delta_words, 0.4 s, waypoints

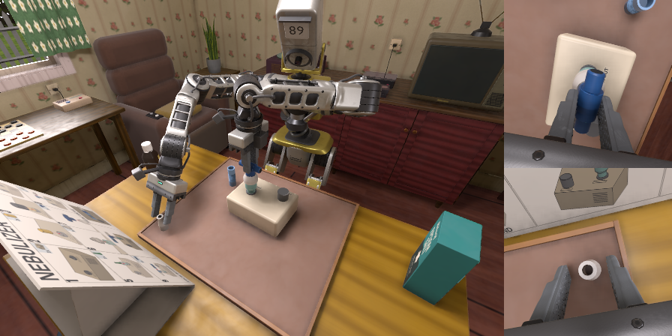R -279 522 452, -27 87 -42, -84 0 54, 42. L -16 399 523, 0 100 0, 58 0 81, 24. Base. Camera 584, -2 62 79, 100 3 0

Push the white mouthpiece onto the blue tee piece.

R right 0 ccw 1 close 33 L right 1 down 1 tipaway 0 close 11 B499500500
